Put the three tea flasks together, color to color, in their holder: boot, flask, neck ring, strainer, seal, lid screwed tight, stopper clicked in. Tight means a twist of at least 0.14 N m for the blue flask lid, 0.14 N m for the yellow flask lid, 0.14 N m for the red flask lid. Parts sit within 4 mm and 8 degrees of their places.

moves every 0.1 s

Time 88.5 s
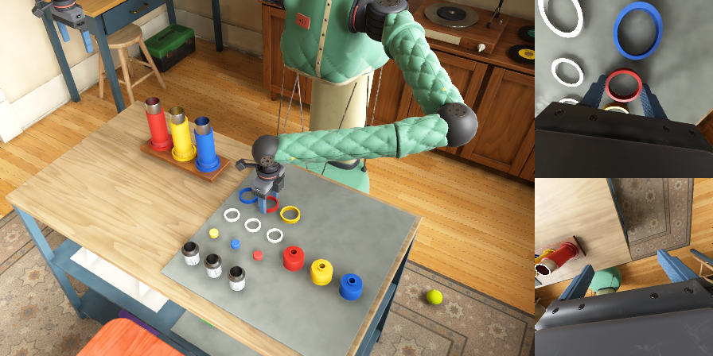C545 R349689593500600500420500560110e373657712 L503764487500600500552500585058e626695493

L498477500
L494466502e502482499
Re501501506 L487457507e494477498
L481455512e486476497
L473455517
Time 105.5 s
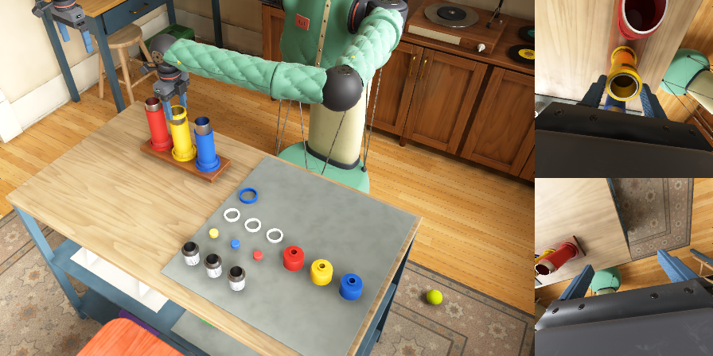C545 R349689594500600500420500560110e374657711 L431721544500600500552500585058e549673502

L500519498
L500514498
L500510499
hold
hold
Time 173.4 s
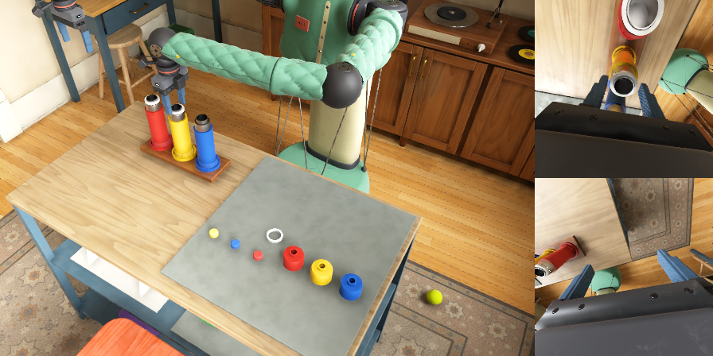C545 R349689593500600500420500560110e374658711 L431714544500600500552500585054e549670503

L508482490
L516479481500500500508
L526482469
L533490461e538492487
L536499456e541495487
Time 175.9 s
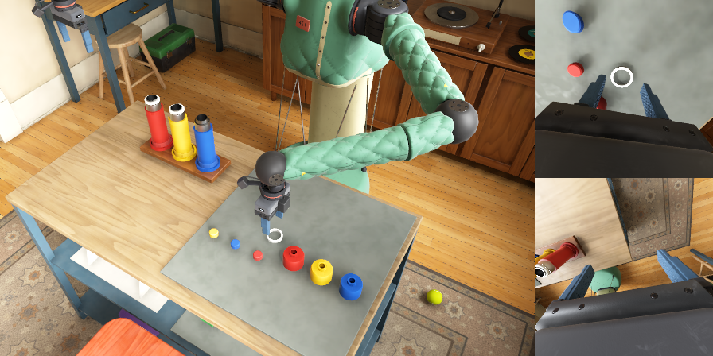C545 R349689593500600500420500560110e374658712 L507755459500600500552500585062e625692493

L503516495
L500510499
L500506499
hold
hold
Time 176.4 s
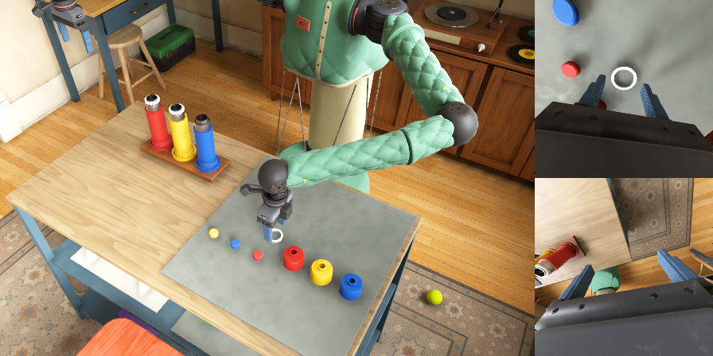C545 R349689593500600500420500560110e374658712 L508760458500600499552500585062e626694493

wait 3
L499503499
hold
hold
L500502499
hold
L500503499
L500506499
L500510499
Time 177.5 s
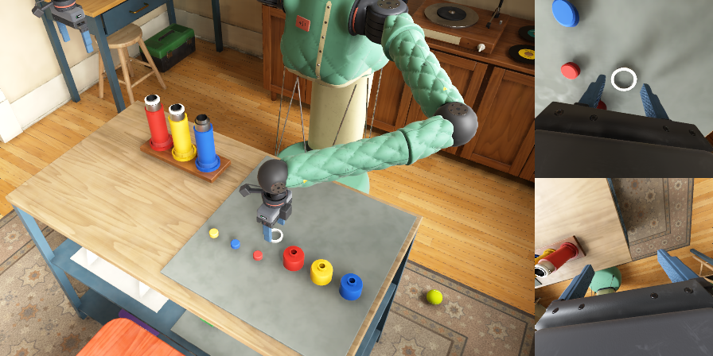C545 R349689594500600500420500560110e374658712 L507760458500600499552501585062e625695493

L500513499
L500515499
L500512499
L500508499
hold
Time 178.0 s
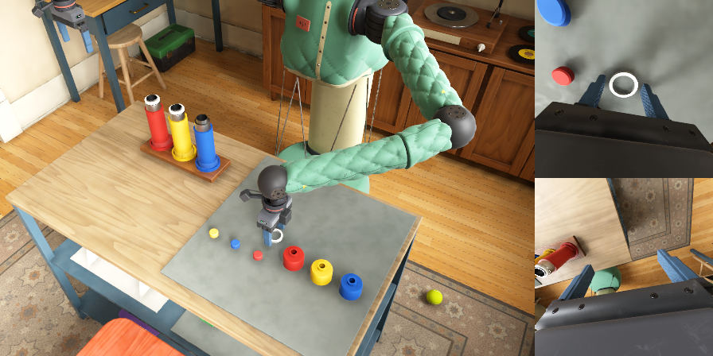C545 R349689593500600500420500560110e374658712 L507765458500600500552500585062e625697493

hold
L500502499501500500460
L500502498501500500460
L500502498500500500460
hold
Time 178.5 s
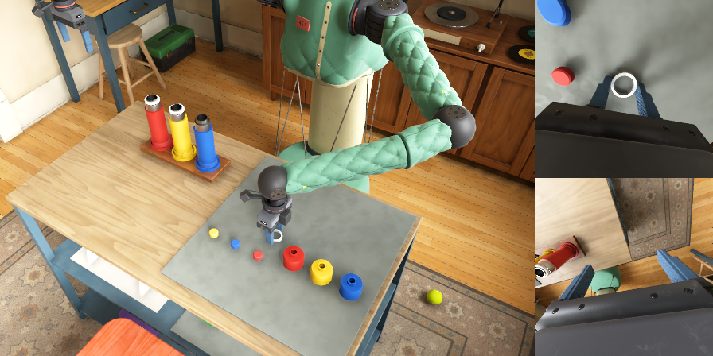C545 R349689593500600500420500560110e374658712 L507765458500600500552500585032e625697493

L500502499500500500478
hold
L500500499
L500494499500500500495e505490500
L497484503
L492474510
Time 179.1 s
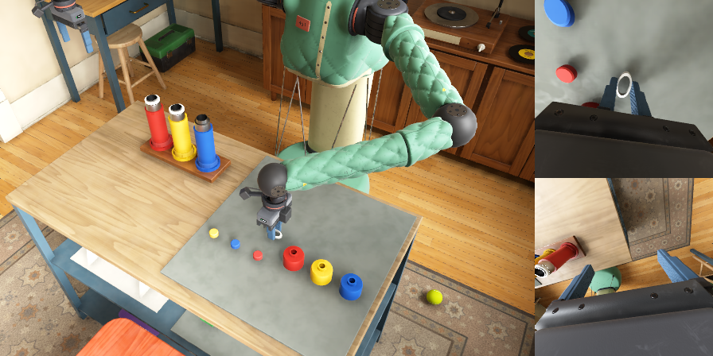C545 R349689593500600500420500560110e374658712 L507762458500600500552500585023e625694493

L485469520
L478466528
L474468534e488483498
L472468536e484482497
L472469537e481483498
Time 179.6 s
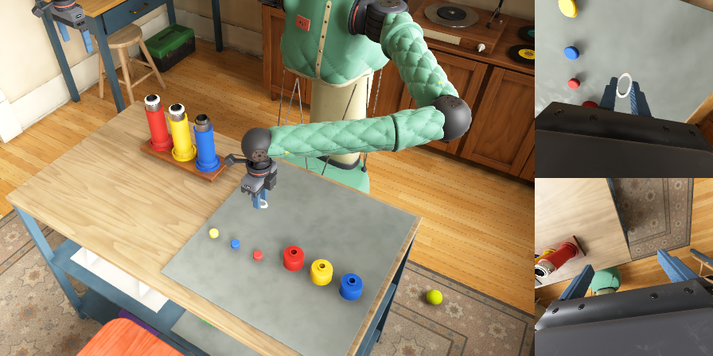C545 R349689593500600500420500560110e374658712 L496744473500600499552501585023e618688492

Re501499506 L472470538e480483499
L471468538e478481499
L472469538e476481500
L472467537
L472468536
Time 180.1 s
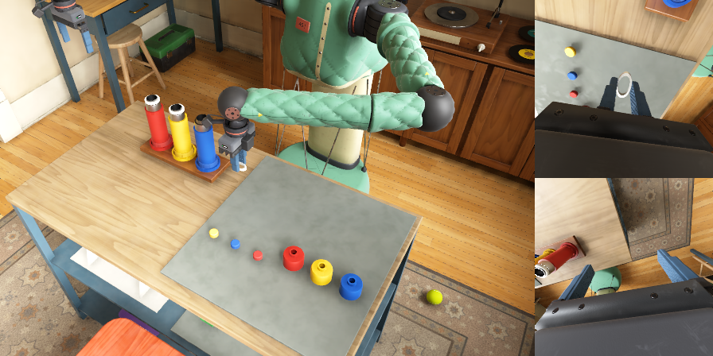C545 R349689594500600500420500560110e374659711 L481727494500600499552501585023e605680491

L472468537
L472469538
L472471538e469478504
L470472539e465476506
L471478538e465479507
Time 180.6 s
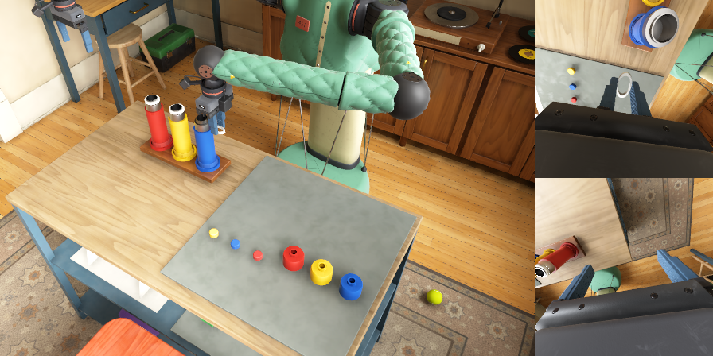C545 R349688593500600500420500560110e374658711 L465709514500600499552501585023e587670492

L472487538
L475494533
L481504524
L487510517
L492513509
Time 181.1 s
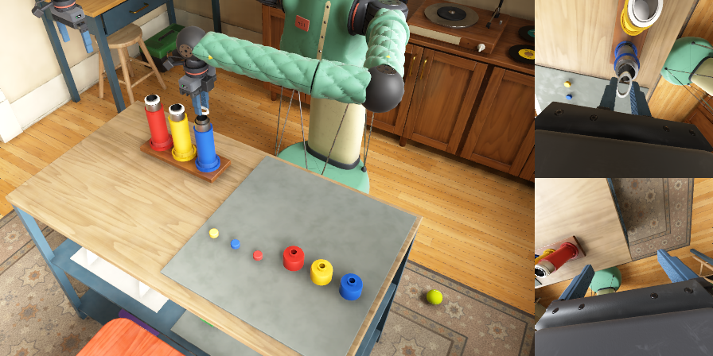C545 R349689593500600500420500560110e374658711 L454707530500600500552500585023e573669495

L496513504
L498511501
L500509500
L500507499
L500506498
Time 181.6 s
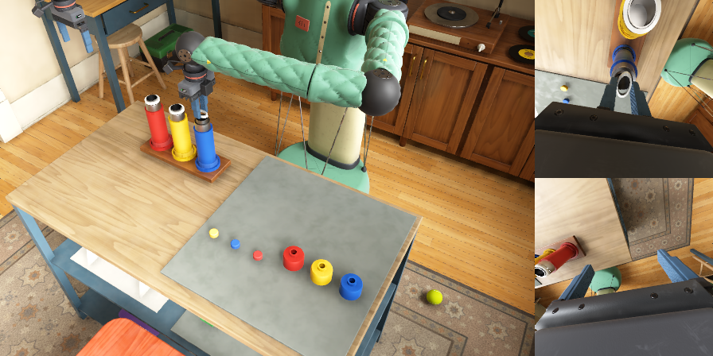C545 R349689594500600500420500560110e374658711 L453711531500600500552500585023e572671495

L500504498
hold
L500502499
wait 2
L500503498e500493501
L500504498
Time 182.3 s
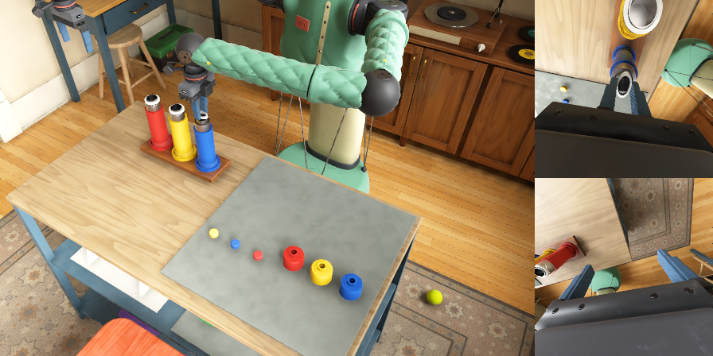C545 R349689594500600500420500560110e374658711 L452712531500600500552500585023e572671495

L501505498
L500505499500500500530
L500504499
hold
hold
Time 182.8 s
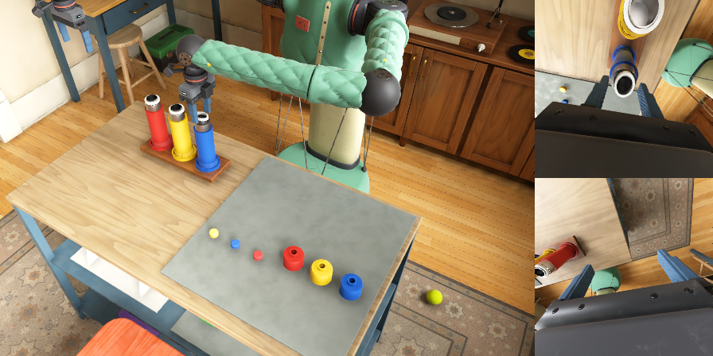C545 R349689593500600500420500560110e374658711 L453714531500600500552500585053e572671495

hold
L500502498
hold
L500503498
L500504499
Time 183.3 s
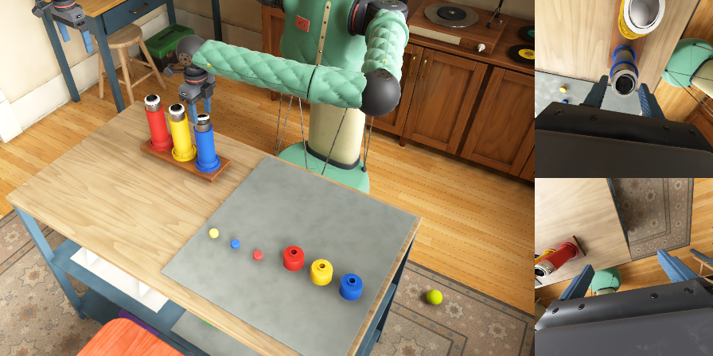C545 R349689594500600500420500560110e374658711 L452714531500600500552500585053e572671495

L500504499
L500504499
L500504498
L500504498
hold
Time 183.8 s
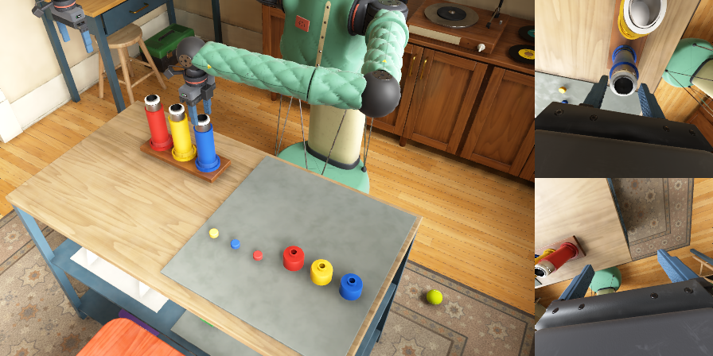C545 R349689594500600500420500560110e374658711 L452715531500600500552500585053e572672495

hold
hold
L500496499
L502490497
L508483488
L515482477501500500521
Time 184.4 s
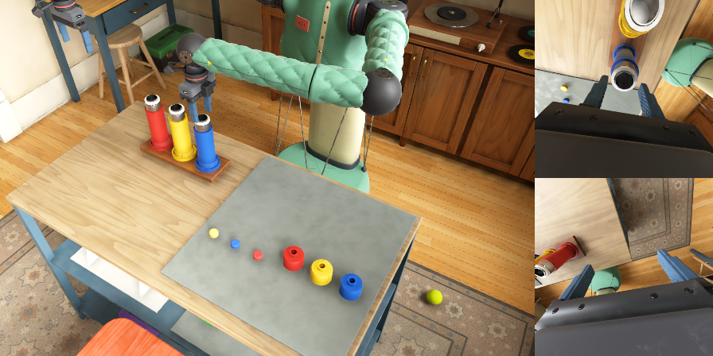C545 R348689594500600500420500560110e374658711 L454711529500600499552500585053e573670495

L524489464e529492495
L530501455e539498493
L533511450e542504493
L531517452e538506495
L531519453e537506496
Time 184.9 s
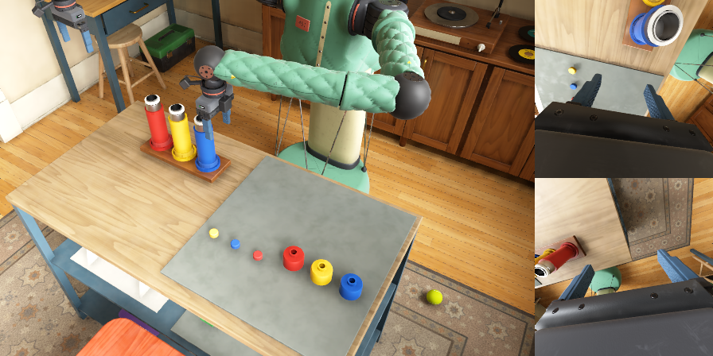C545 R349689593500600500420500560110e374658711 L469711508500600500552500585074e592672492

L530519454
L531520453
L531521454
L531520453e534506500
L531519452e534504501
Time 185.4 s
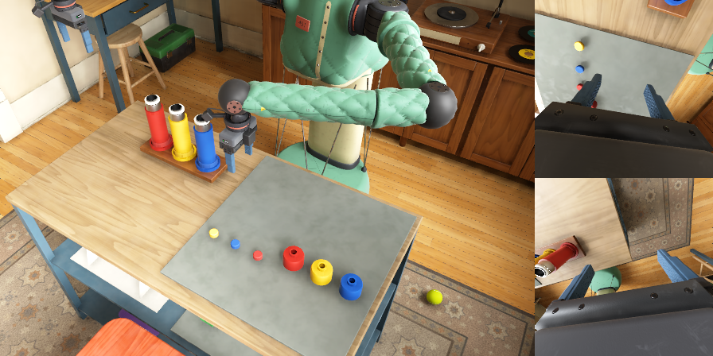C545 R349689593500600500420500560110e374658712 L485720485500600501552500585074e609678491

L531519453e532503502
L532520454
L531520453
L531520452
L531522453e525505503
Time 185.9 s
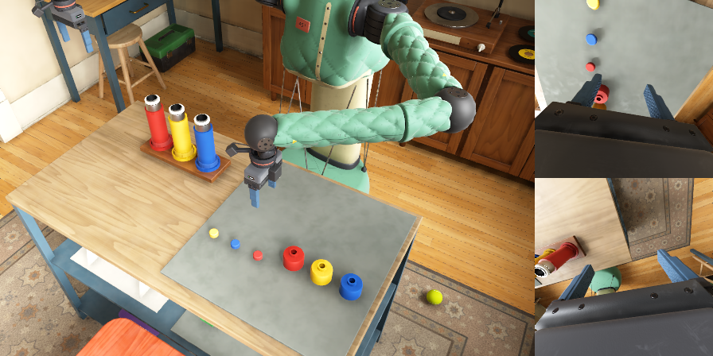C545 R349689593500600500420500560110e374659711 L502730461500600501552499585074e621683492

L532522453e523503503
L530524455e520504503
L528527457
L522526465
L517525474
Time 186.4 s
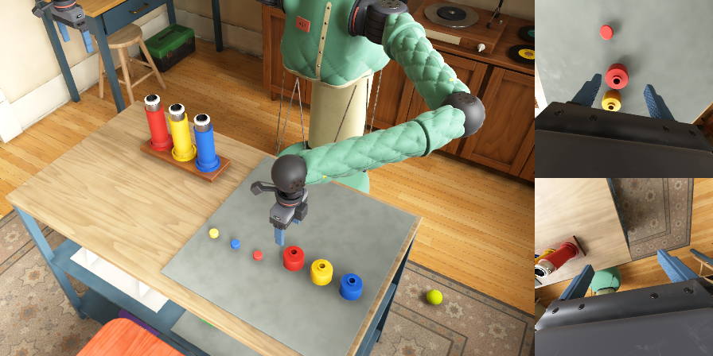C545 R349689593500600500420500560110e374659712 L517741440500600501552499585074e628687493

L510522484
L505517491
L501513496
L500510498
L500507499
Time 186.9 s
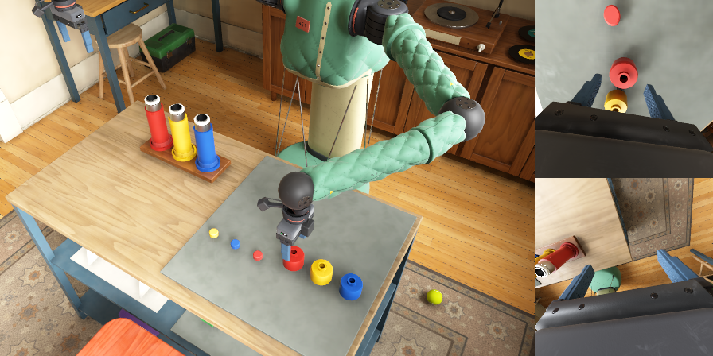C545 R349689593500600500420500560110e374659712 L520749435500600500552500585074e629691493

L500505499
hold
hold
hold
Re501495509 L499505499e505494502
L499509499
